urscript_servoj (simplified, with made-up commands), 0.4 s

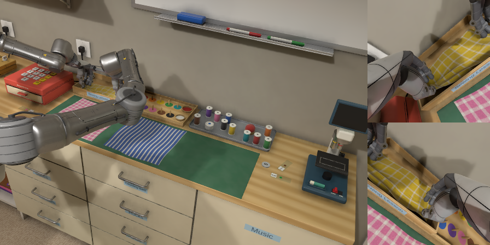R joints 73 33 -55 62 -126 67 -144, 805 -83 49, -1 0 -100, 100 10 -1, 18, tips 16 33 134, 25 68 136, 6 68 135, -12 68 131. L joints 90 42 -99 84 62 -48 71, 806 113 49, -1 0 -100, -99 12 1, 18, tips 16 -33 134, 25 -68 136, 7 -68 136, -11 -68 131. Torso joints 606. Base. Camera -371 -855 851, 77 29 -56, 40 -92 7
right: servoj([1.2825, 0.5843, -0.9512, 1.0743, -2.2058, 1.1644, -2.5113])
right: rq_move(210)
right: set_thumb([0.016, 0.033, 0.134])
right: set_index([0.025, 0.068, 0.136])
right: set_middle([0.006, 0.068, 0.135])
right: set_ring([-0.012, 0.068, 0.131])
left: servoj([1.5676, 0.7385, -1.7265, 1.4708, 1.0893, -0.8311, 1.2425])
left: rq_move(210)
left: set_thumb([0.016, -0.033, 0.134])
left: set_index([0.025, -0.068, 0.136])
left: set_middle([0.007, -0.068, 0.136])
left: set_ring([-0.011, -0.068, 0.131])
set_torso([0.606])
set_base([0.000, 0.000, 0.0000])

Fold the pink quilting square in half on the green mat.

right: servoj([1.3026, 0.6000, -0.9477, 1.0952, -2.1944, 1.1857, -2.5053])
right: rq_move(180)
right: set_thumb([0.015, 0.027, 0.134])
right: set_index([0.025, 0.074, 0.136])
right: set_middle([0.006, 0.074, 0.135])
right: set_ring([-0.012, 0.074, 0.131])
left: servoj([1.5896, 0.7567, -1.7139, 1.4950, 1.1012, -0.8528, 1.2373])
left: rq_move(181)
left: set_thumb([0.015, -0.027, 0.134])
left: set_index([0.025, -0.074, 0.136])
left: set_middle([0.007, -0.074, 0.136])
left: set_ring([-0.011, -0.074, 0.131])
set_base([0.000, 0.000, 0.0001])
